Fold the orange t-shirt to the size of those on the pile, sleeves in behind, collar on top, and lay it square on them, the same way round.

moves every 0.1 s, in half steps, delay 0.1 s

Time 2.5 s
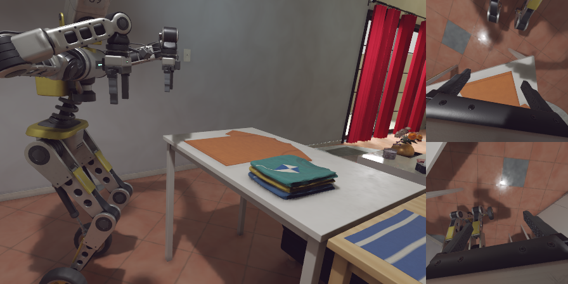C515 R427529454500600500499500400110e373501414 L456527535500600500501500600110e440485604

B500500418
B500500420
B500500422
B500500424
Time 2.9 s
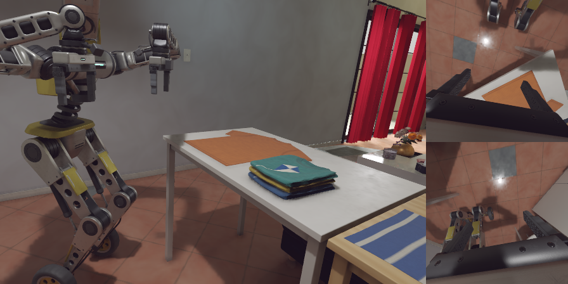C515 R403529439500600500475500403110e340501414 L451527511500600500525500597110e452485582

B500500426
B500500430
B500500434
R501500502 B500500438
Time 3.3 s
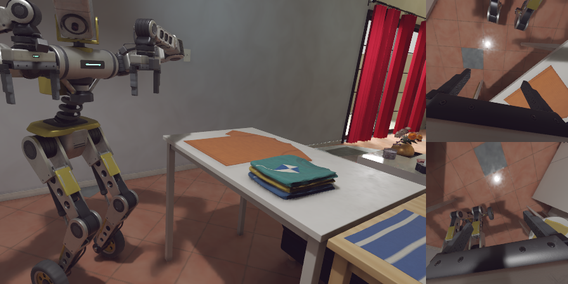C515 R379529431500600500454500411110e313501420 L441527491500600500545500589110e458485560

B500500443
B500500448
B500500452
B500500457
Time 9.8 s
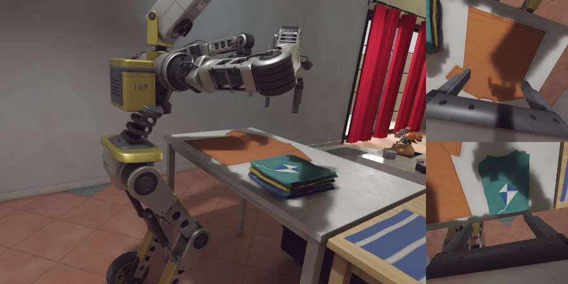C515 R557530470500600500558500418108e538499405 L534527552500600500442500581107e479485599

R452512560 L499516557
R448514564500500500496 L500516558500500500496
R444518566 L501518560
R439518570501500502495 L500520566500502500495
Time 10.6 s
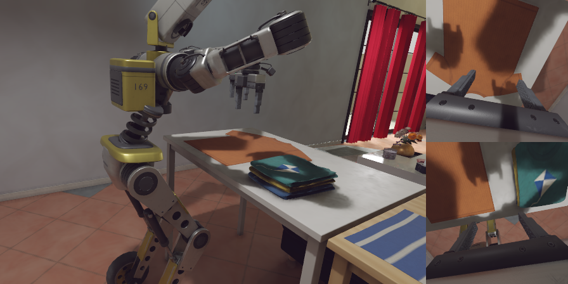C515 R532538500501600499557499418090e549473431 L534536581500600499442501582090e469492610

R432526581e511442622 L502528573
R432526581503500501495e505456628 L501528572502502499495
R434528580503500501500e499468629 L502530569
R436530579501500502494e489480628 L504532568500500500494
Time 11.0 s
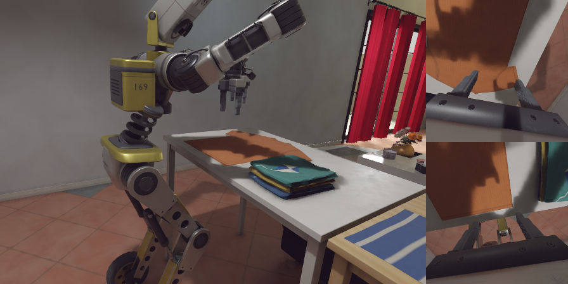C515 R517543517500600499557499418080e550463459 L534543596501600500443500582080e465496614

R439532577e480490622 L504534565
R440532574503502501494 L503534563500500500494
R442534570 L503534559
R444536569503500501494 L504538556502502499494
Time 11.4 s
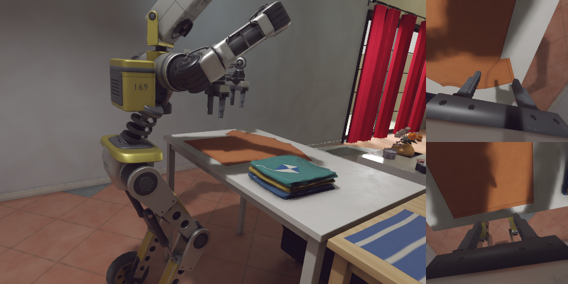C515 R504551532500600499556499417068e545462484 L535550610500600499443501582068e463500615

R448534564 L503538552
R450534561500500500495e461516582 L504538549501500502495
R454536556500502500500e459518574 L504536545
R458538551503502501495 L503538540500500500495
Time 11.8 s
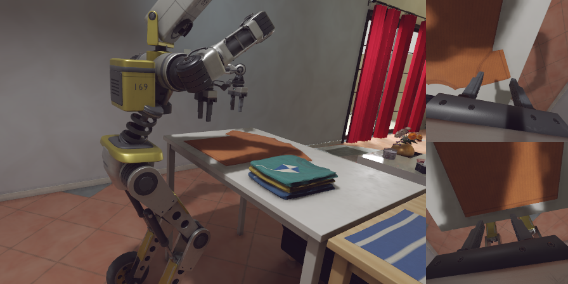C515 R493559546500600499556499417057e537466503 L536559621499600500444500583057e465504615

R463536546 L504538537
R463536543500500500495 L504536533502502499495
R467536539 L505536527
R471536534500500500495 L504536526500500500495
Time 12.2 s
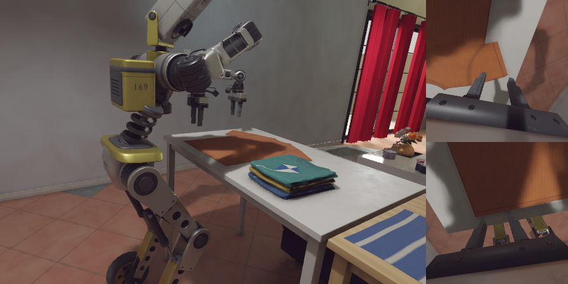C515 R485567555500600499556499417047e530473515 L537567629500600500444500583047e467508614

R475534529 L506536522500500500500
R476534526503500501496e483534529 L504534519500500500496
R480532524e493542523 L504532514
R482530520500500500497e498548520 L505530511502502499497
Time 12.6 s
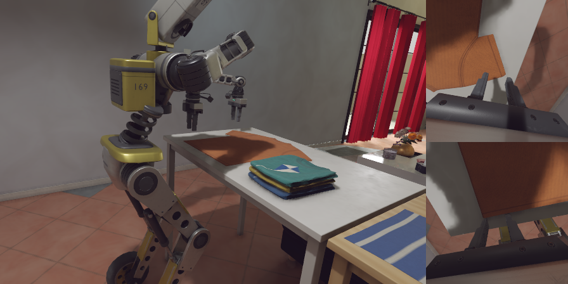C515 R480574561500600500556500417038e526481521 L538574633500600500444500583038e470512611

R484528517e500548516 L503530510
R488526514500502500497e503546512 L503526510500500500497
R491524512e502542511 L503524505
R492520510e500530507 L504520502
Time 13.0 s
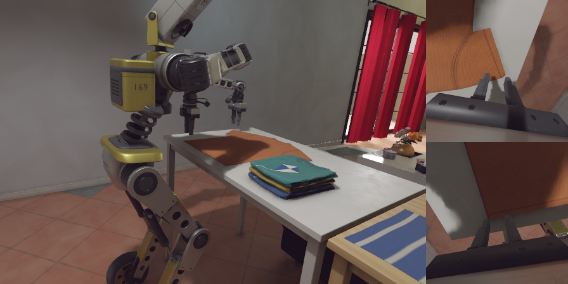C515 R477580565500600500555500416032e526491524 L539580635500600500445500583032e472515608

R495512503e498514504 L502512503
R498504501e500504500
R500500500e502500499
Re502498499
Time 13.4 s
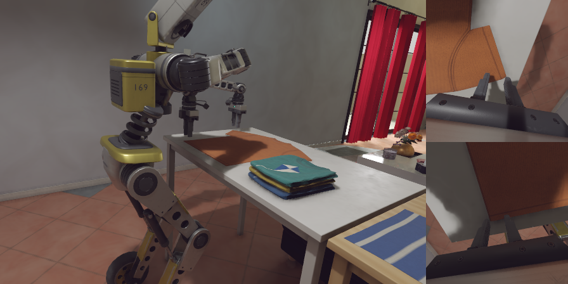C515 R476582565500600500555500416032e526493525 L539582635500600500445500584032e473516608

hold
hold
R500510500e504512500 L499510498
R502518499e507524500 L499520498
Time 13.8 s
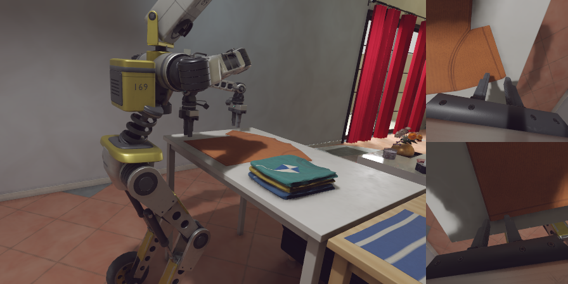C515 R476583565500600500555500416032e526494525 L539582635500600500445500583032e473516608

R503522498e507528500 L501524497
R502522499e508524498 L502522499
R502520499e506524499 L502518499
R502516499e508526498 L500516500
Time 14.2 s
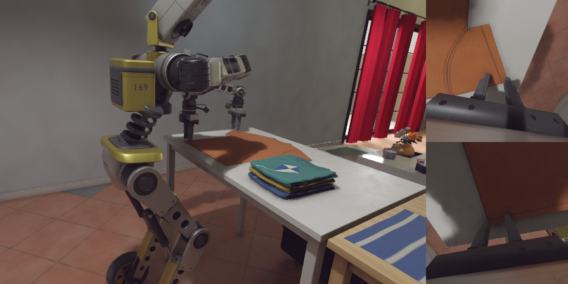C515 R477587565500600500555500416032e528500525 L539587635500600500445500583032e474518606

R500512500e504524500 L499512498
R500510500e507518496 L499510498
R500506500e508518498 L500506500
R500504500e505518497 L500506500
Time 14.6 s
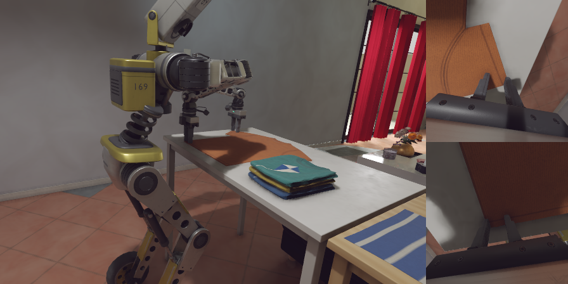C515 R477589565500600500555500416032e529505524 L539589635500600500445500583032e475519606

Re502508499
L500504500
hold
hold
R502504499500500500493e503508498 L502504499500500500493
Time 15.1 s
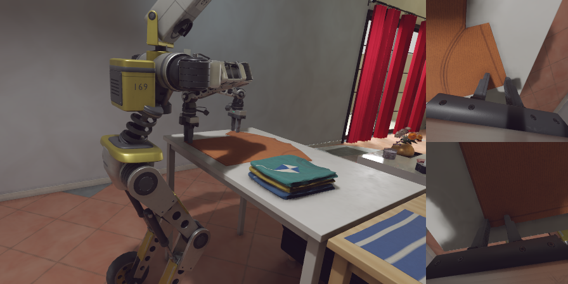C515 R477589565500600500555500416032e529505524 L539589635500600500445500583032e475519605

R502504496500500500490e507512496 L502504496500500500490
R504504495e509510495 L502504496e497504499
R504504495500500500493e507506496 L502504496500500500493e505498497
R504504495
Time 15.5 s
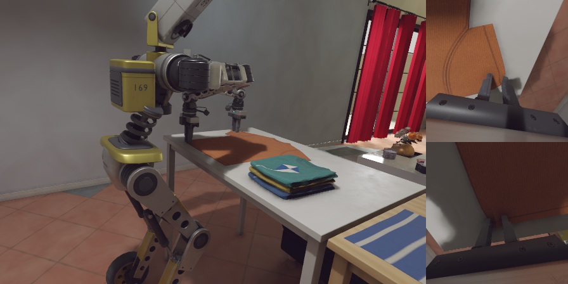C515 R477589564500600500555500416015e530507523 L539589634500600500445500583015e475520605

R504504495500500500497 L504504495500500500497
R505504492 L504504495
R505504492500498500494 L503504493500500500494
R505504492500498500494 L503504493500500500494
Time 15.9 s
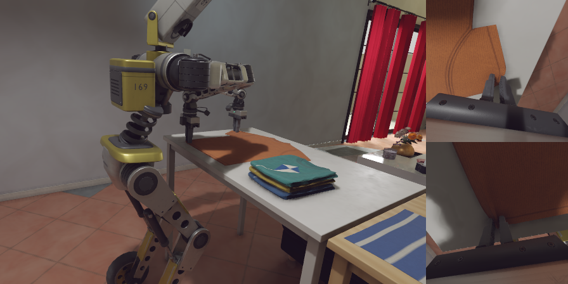C515 R478589563500600500555500416005e531507523 L540589633500600501445500583003e475519605

R505504492 L503504493498500501495
hold
hold
hold
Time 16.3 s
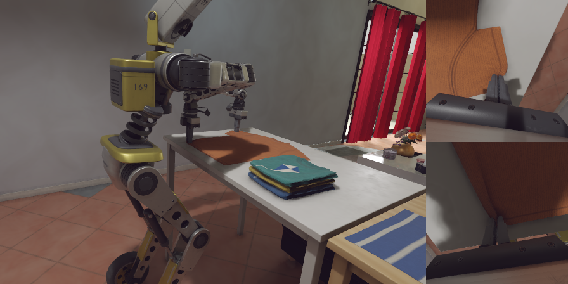C515 R478589562500600500555500417005e532507522 L540589632500600500445500583002e476519604

hold
R502500499500500500500 L502494499502500499500
R502498499503500501500 L502484499503502498500
R501494497504500502500 L501476497505502497500
R501492497505500504500 L502470496505500497500
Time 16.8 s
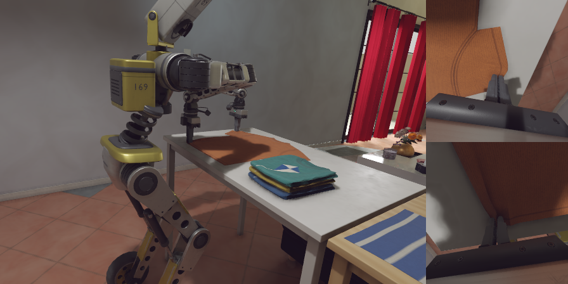C515 R479589562499600502555502417005e533506521 L541586632501600503446498584002e473517607

R502490499507500503500 L505466492505500497500
R502490499507500503500 L506466491505500497500
R501490497505500504500 L507466489505502497500
R502488496505500504500 L508464486505502497500
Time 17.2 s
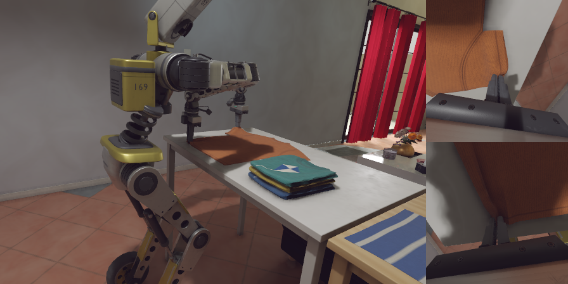C515 R479587562496600506555507417005e536505519 L542579630504600507446497584002e470513610

R504488495508500505500 L510464482507500496500
R503490493508500505500 L514464480507500496500
R503490493506500506500 L518464475507502496500
R505488492508500505500 L520464471507502496500
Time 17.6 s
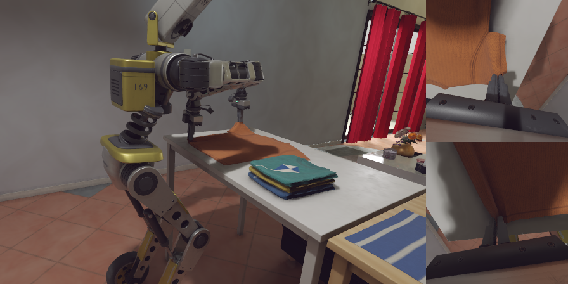C515 R480584560492599511555513417005e540504516 L545571626507599512446494584002e470509611

R506490491508500505500 L521468466507502496500
R507492489508500505500 L524470462509502495500
R509492488508500505500 L527472460509500495500
R509492488508500505500 L528474457508500493500
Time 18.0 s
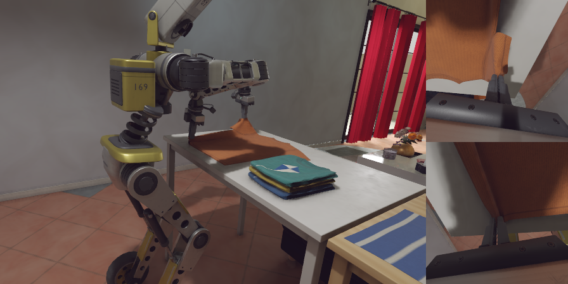C515 R481582558489598517554521418005e544503512 L550564618511598517447491584002e472505609

R509494488508500505500 L530480456509502495500
R509494488509500506500 L532484453509502495500
R508494486509500506500 L533488450509502495500
R508496486506500506500 L530492454507502496500
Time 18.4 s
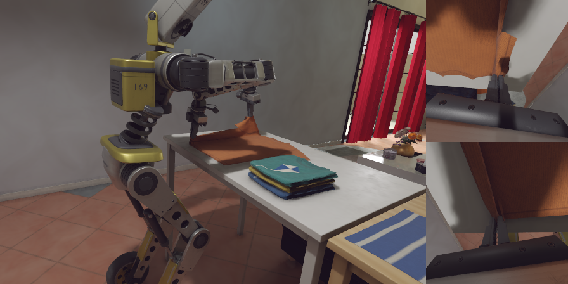C515 R483580555485596523553528420005e549502506 L557560607515596524447488584002e477503605

R505498492504500502500 L520496471505500497500
L506498491
hold
hold
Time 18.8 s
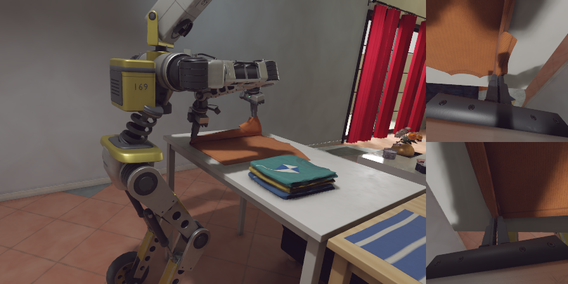C515 R484580554484595525553530420005e550503504 L559560604516595526447487584002e479502602

hold
hold
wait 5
R503500493505500504500 L514502477503502498500
R509500488508500505500 L530502456507502496500
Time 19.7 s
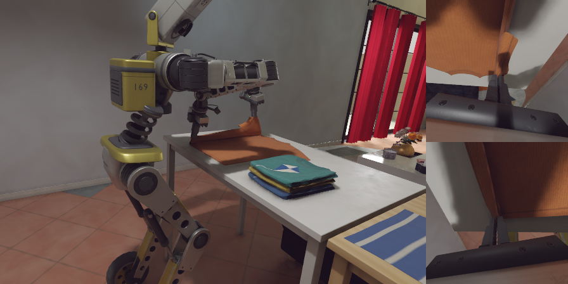C515 R484580554483595526552531421005e551503503 L560560602517595526447486584002e480503601

R511500484509500506500 L534506449509502495500
R508502486509500506500 L532510453509500495500
R506504487508500505500 L530516454509500495500
R509504488508500505500 L529520455509502495500
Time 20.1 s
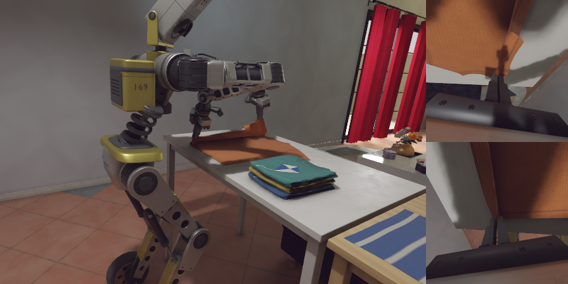C515 R486581551479592532551538423005e555505497 L567562591521592532447483583002e487504593

R507504489509500506500 L526522458508502493500
R507506489508500505500 L525524464508502493500
R506506491508500505500 L524528467509502495500
R505506492506500506500 L519530470509500495500
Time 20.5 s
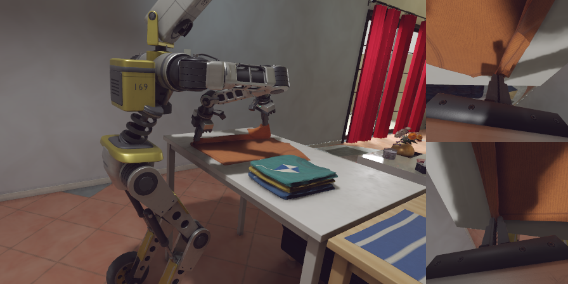C515 R488582548475589538549545425004e558508490 L573567583525589537447480583002e492507585

R505508492506500506500 L517532474507500496500
R503508493508500505500 L514532477507502496500
R503508493507500503500 L512532481507502496500
R504506495507500503500 L511532484507502496500
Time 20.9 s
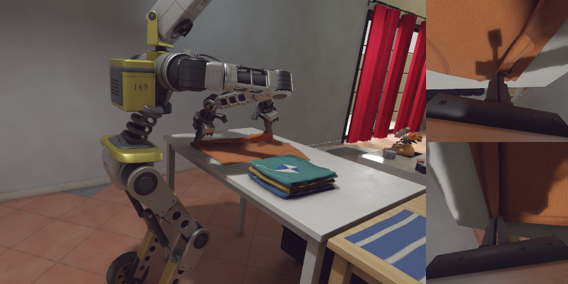C515 R489583547472586542548550428004e560511485 L576574578528586542447477582002e494511578

R502506496507500503500 L509532488507502496500
R502508496505500504500 L506530491505500497500
R502508499505500504500 L505528492505500497500
R500506500505500504500 L504526495505500497500
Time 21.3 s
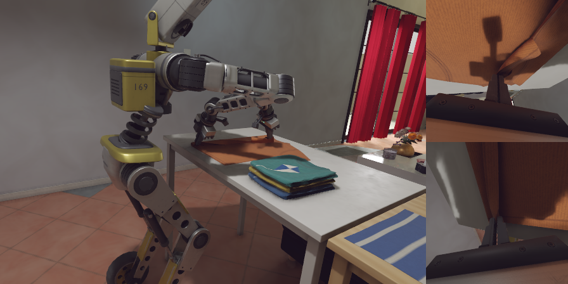C515 R489585546470584546546555430004e561514481 L578581575530584545447475581002e495516573

R500506500505500504500e501508490 L502524496505502497500
R500504500504500502500e500506493 L500520500
Re500506496 L500512500502500499500
R500502500
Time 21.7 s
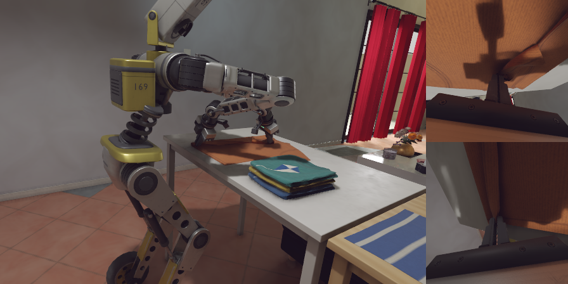C515 R489586546468582548545557431004e561516479 L578585575532582547447474581002e495518572

hold
L500500500
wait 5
L496500505
L493500511
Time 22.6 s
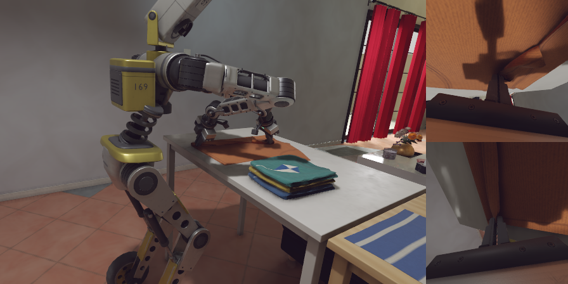C515 R489586546469582548545557431004e561516479 L578585575532582547447474581002e495518572

L492500514
L493502511
L495504508
R500498500500500500520 L496504505500500500524
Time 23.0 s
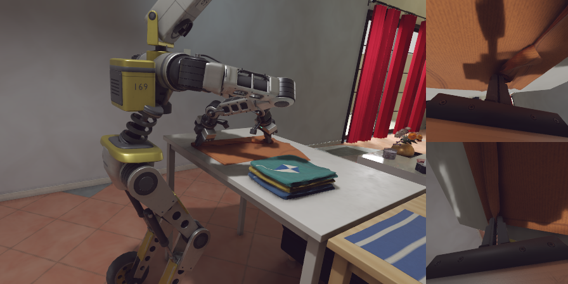C515 R489586546469582548545557431004e561516479 L576586577532582547447474581002e495518575

R502496499 L498500501
R502492496 L503496498
R504492495 L505494492
R506496494 L505496492
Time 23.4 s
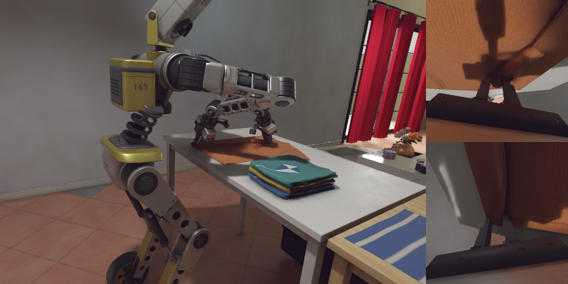C515 R489585546468582548545557431024e561515478 L577585577532582547447474581026e495517575

R502498496 L502498496
hold
hold
hold
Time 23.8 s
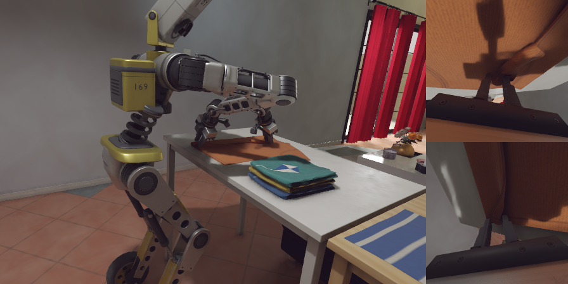C515 R490584545469582548545557431024e561515478 L577585577532582547447474581026e495517574

hold
R505500492499500498500 L505500492498500497500
R508500486496500498500 L511500484495500496500
R511502484492500495500e504478500 L514500477494500494500
R513502483492500495500e501478502 L516502476494500494500
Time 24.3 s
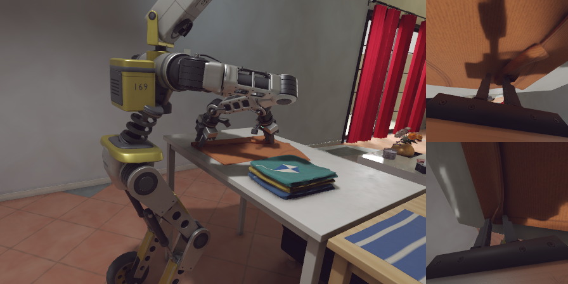C515 R491584543470584545546554430024e562512477 L579585573535582545446478581026e495518572

R512500481492500495500e502478499 L516502476493500492500
R513502478491500494500e502482499 L518500472493502492500
R514502480491500494500 L518500472493500492500
R514500480491500494500 L517502474491500494500
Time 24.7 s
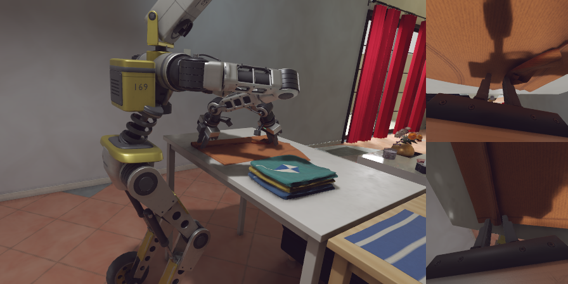C515 R494585538474588540548548427024e562509477 L583585568539583541446485582026e496519569

R514500480492500495500 L517500474493500492500
R514500480491500496500 L516500476494500494500
R522492470490500495500 L513492478492500498500
R531482462489500493500 L506480482491500501500
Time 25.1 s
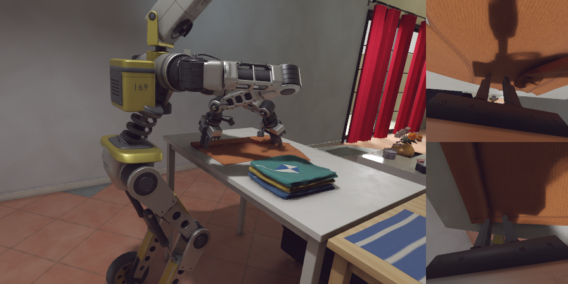C515 R498584533477591534550541424024e563504474 L586585563542583536445492583026e497520565

R538474458488500491500 L500470484492500502500
R543468455488500491500e498440459 L493468485491500505500
R549462454488500491500 L488462488490500506500
R554456453486500492500 L480458491490500506500
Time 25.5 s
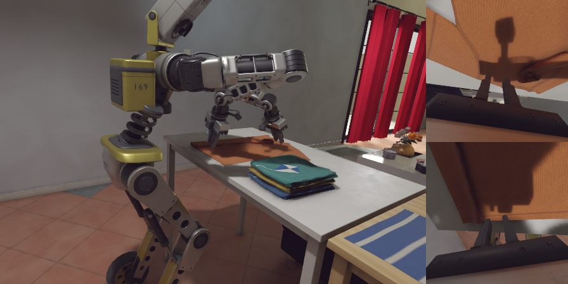C515 R507577523483595526552531420024e562492464 L585578559539587530445496584026e497515567

R555452452486500492500 L474454495491500505500
R556450454488500491500e485468418 L471452499491500505500
R553454461489500493500e486492422 L471456502493500504500
R544462469490500495500 L475464501495500503500
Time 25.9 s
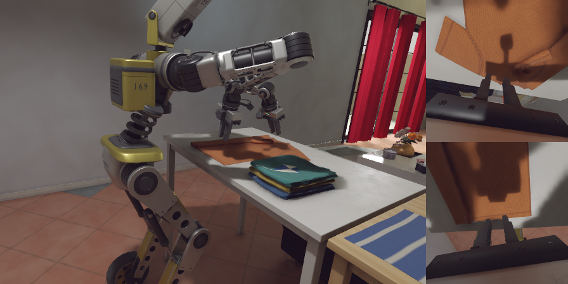C515 R519566514489598517554520418024e559485447 L579567559536590525445499584026e495508577

R525478483 L484480500
hold
R502500499
hold
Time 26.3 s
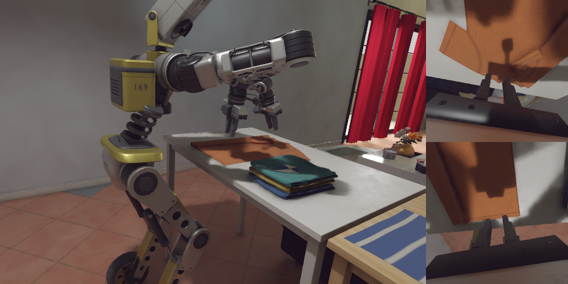C515 R522564511490598515554518418024e558484443 L577565559536590524445500584026e494507580

L499500503
L497502511498504501500
L495504519498510501500
L494506525500514500500
L493506527501516502503
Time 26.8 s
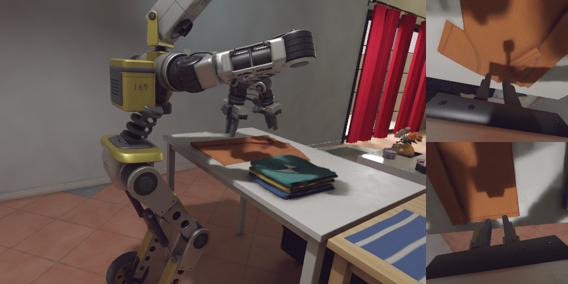C515 R522564511490598514554518418024e558484443 L576565562536591521449500586026e492507584

L493508530501520502500
L494510532501522502500
L495514534501522502500
L495516531501522502500
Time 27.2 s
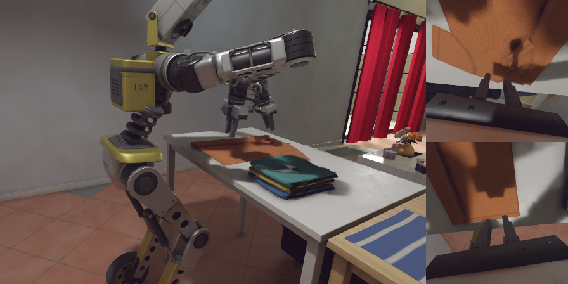C515 R522564511490598515554518418024e558484443 L574567569538591517463498593029e488508591

L494516529501522502500
L494516529499524503500
L495518526499524503500
L496520524501522502503
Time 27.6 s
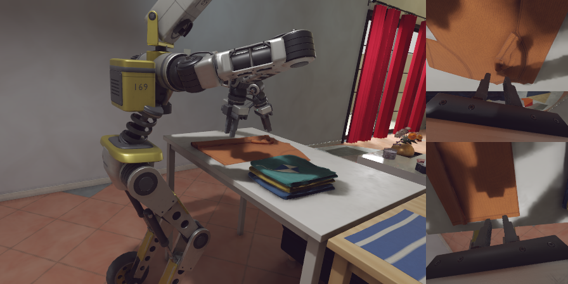C515 R522564511490598515554518418024e558484443 L573571575539592510480498598029e485510596

L498522520501522502500
L500522519501520502500
L499520514500518500500
L498520513500518500500
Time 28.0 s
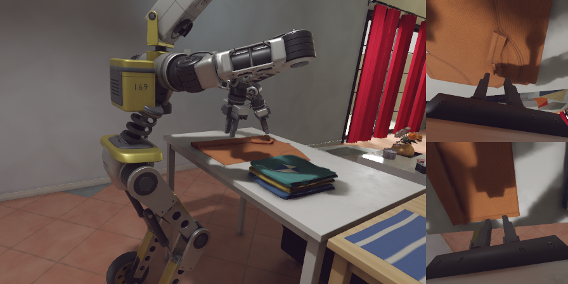C515 R522564511490598515554518418024e558484443 L573576579539592504496497600032e483513598

L499518510501516502500
L500514507501512502500
L501508502500506500500
hold
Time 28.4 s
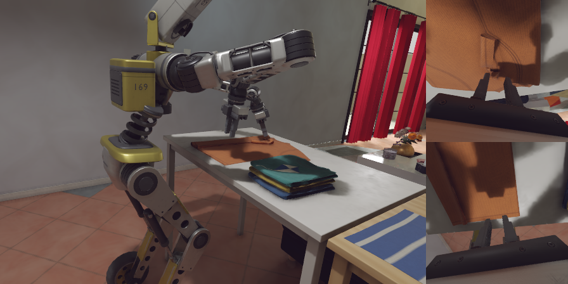C515 R522564511490598515554518418024e558484443 L573579581539592501507497600032e482515598

L500500500
hold
L498500501
L494506501
L490512503
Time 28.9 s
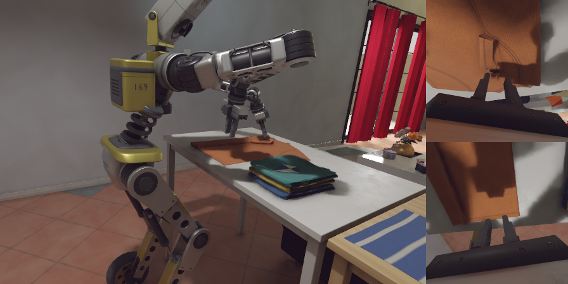C515 R522564511490598514554518418024e558484443 L573579581539592500507497600032e482516598

L490518503
L493518504
L497518502
L498516501
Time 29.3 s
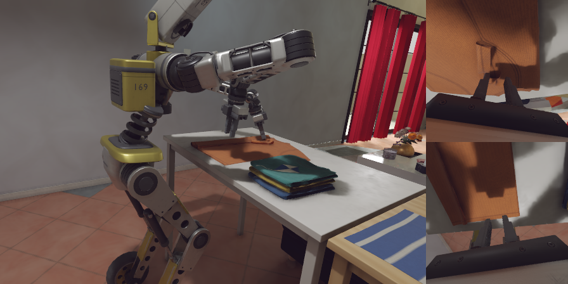C515 R522564511490598514554518418024e558484443 L571583582539592500507497600032e481517599

L500514500
L503510501
hold
hold
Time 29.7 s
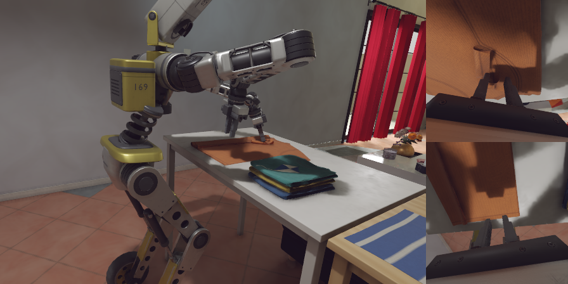C515 R522564511490598514554518418024e558484443 L571586582539592500507497600032e481519599

hold
L500500500500502500490
hold
hold
hold
